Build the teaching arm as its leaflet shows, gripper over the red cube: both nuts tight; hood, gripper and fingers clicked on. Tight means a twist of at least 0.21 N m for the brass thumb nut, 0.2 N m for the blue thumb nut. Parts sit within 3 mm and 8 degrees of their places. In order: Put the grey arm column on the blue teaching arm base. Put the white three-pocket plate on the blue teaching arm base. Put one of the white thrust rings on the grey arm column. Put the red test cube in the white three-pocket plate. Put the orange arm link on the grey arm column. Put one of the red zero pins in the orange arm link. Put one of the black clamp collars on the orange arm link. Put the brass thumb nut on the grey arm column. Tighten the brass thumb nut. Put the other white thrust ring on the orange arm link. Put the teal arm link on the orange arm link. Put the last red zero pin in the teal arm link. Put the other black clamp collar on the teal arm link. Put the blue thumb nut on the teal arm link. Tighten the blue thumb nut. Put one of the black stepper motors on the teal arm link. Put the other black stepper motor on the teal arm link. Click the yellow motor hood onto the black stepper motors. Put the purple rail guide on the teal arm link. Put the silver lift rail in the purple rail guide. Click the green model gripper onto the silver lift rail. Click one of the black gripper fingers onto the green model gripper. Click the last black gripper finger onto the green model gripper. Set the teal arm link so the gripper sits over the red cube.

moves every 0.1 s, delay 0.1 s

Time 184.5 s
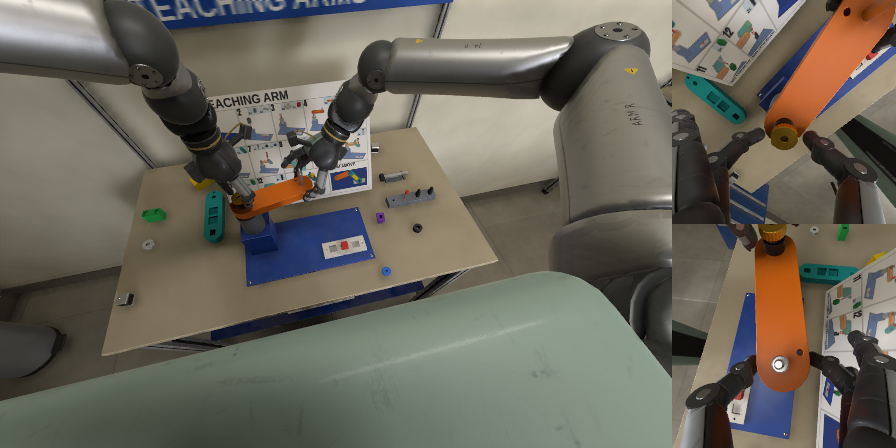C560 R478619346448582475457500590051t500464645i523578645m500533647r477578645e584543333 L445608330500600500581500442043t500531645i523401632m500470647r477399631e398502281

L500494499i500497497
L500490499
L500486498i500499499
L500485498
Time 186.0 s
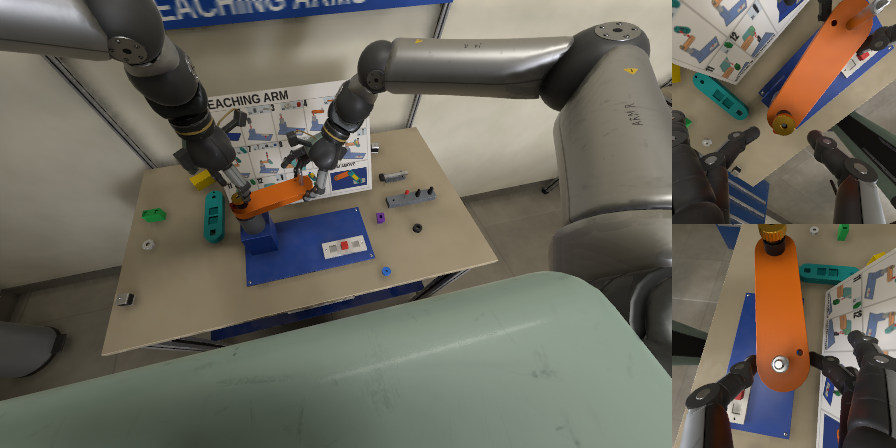C560 R478619346448582475457500590051t500464645i523578645m500533647r477578645e584543333 L445601330500600500582500442064t500541648i523397629m500459650r477399631e398499278

hold
Lt500514496
hold
hold
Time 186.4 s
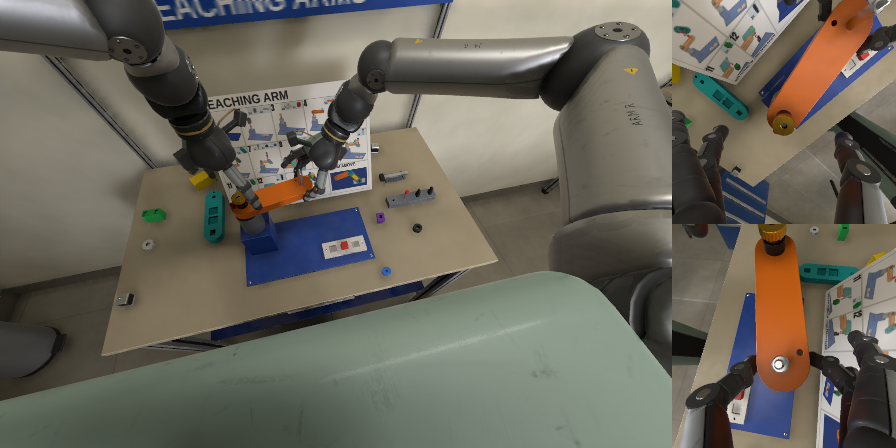C560 R478619346448582475457500590051t500464645i523578645m500533647r477578645e584543333 L445601330500600500582500442126t500572647i523397629m500427647r477399631e398499278

R500500499t500505499m500491498 L496499499500497500500t500499499m500503499r500498498
Rt500501500m500499500 L491499499500493500500t500494500m500507500
R500500499t500499500m500501500 L484500499500489500500t500491500m500509500
L479500499500484500500t500490500m500510500
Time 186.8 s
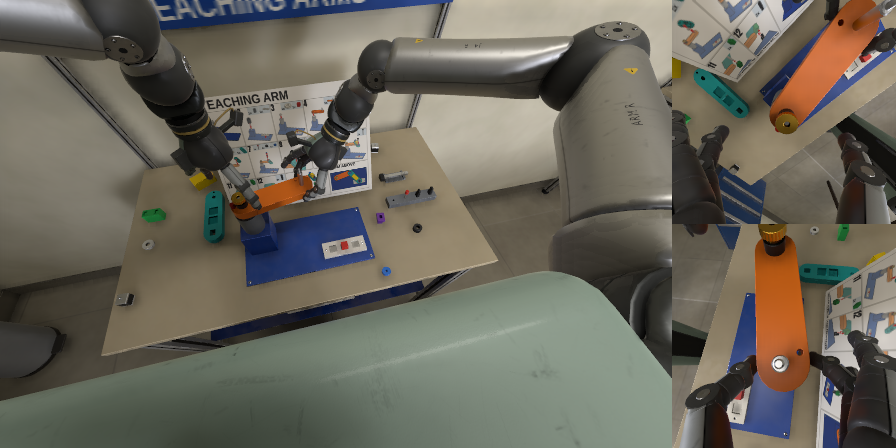C560 R478619346448582475457500590052t500464645i523578645m500534646r477578645e584543333 L443600330500600500584500446124t500572645i523397629m500430647r477400631e397499277

Rt500499500m500501500 L474499498500478500500t500491499m500510499
Rt500499500 L471499498500473500500t500492499m500510499e480512491
R500499499t500495500i500502499m500505500r500502499 L468499498500468500500t500494499m500510499e477517491
Rt500490500i500512494m500509500r500512494 L465500498500464500500t500494500m500510500
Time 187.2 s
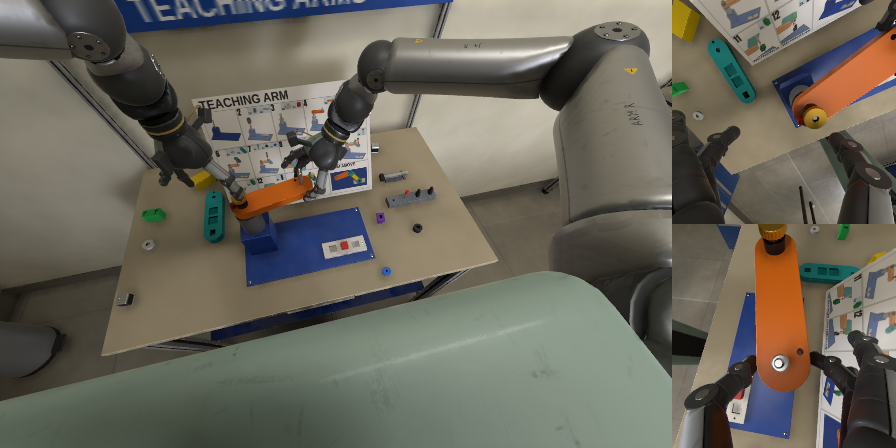C560 R478619346448582475457500590055t500463645i523578645m500535647r477578645e584543333 L432600330500600500597500476101t500561645i523397629m500443647r477400632e389502273

R502495500t500489500i500517491m500510500r500514492 L466501498500462501500t500493500m500511499
R505491501t500493500i500516490r500514492 L468503498500462501500t500492500m500512495
R510486503i500512491r500513491 L471505498500462500500t500491500m500512490
R513482504501499500500i500508493r500511492 L472507498500462500500t500491500m500511487
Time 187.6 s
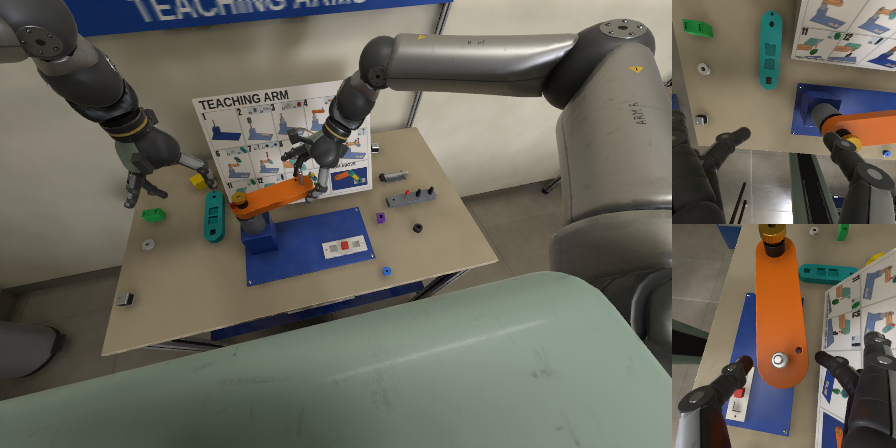C560 R479617347448582475457500590073t500454645i523594637m500544647r477591638e585542333 L417601330500600500595500532081t500554645i523397629m500456645r477400632e381508267

R516482504504494501500i500509492r500508494e508485495 L473509499500462500500t500491497m500504493e491510495
R519485504508487503500 L475511498500463500500t500491494m500504493
R522487504513481504500i500507494 L475512498500462501500t500491491
R523490503516478505500i500504496r500501498 L477514498500462501500t500491488m500503497
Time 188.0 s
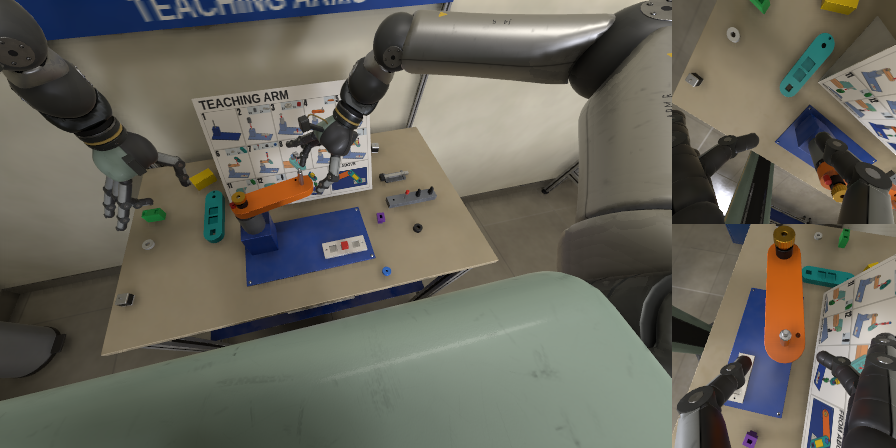C560 R486610349449582476448493585075t500453645i523599632m500546647r477601630e590536330 L405605329501600500561499579060t500544643i523397629m500466634r477400632e375513264

R524491504517475505500 L478515499500462500500t500494491
R524492503518472505500i500501499r500503497 L479516499500462500500t500498495
R523493503520470505500e509485492 L480516499500462500500t500499497e495512500
R523493503520469506500r500504496e509485491 L480517498500461500500t500499497e495511499
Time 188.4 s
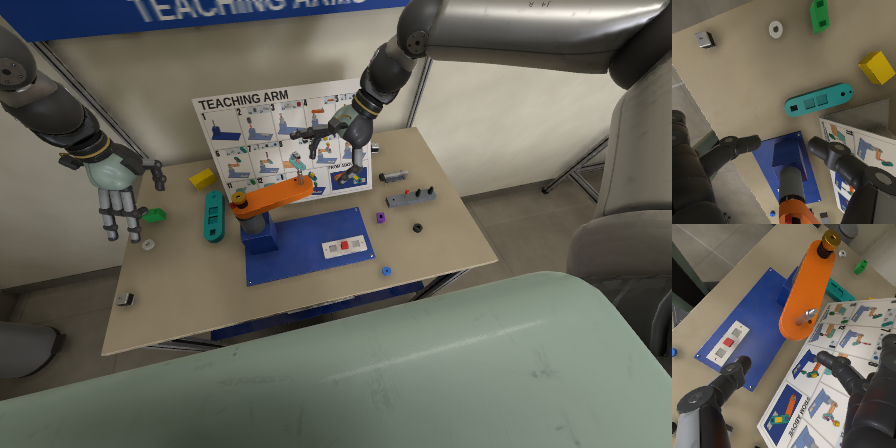C560 R496606351450584478423469556075t500453645i523603629m500546647r477599632e596532326 L395612329500600500507500600048t500535632i523397629m500469631r477400632e370520262

R522493503520468505500r500504496 L480518498500461501500t500499502i500501501m500503499
R522494502520468505500 L482519499500462501500t500496502i500504504m500509497r500500499
R522493503520468505500 L482520499501462500500t500499499i500500501m500499500r500497498
R522494503519468504500 L482520499501462500500t500499498m500497501r500496496
